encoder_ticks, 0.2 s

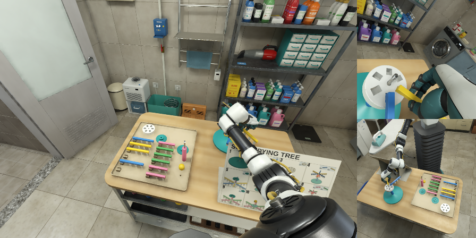R joints 16 40 70 -4 -80 80, 407 -656 172, 1 -11 -99, 2 -99 11, 6, tips 15 35 124, 24 57 125, 5 56 125, -10 43 56, -22 42 51. Torso joints 440. Base. Head -30 42. Camera 64 -48 790, 64 -37 -67, -50 -87 0
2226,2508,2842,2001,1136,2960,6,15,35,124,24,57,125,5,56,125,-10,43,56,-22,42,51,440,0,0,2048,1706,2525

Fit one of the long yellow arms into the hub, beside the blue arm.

2287,2465,2788,1934,1069,3020,0,17,58,115,21,44,120,5,44,119,-10,43,55,-22,42,51,440,0,0,2048,1707,2525
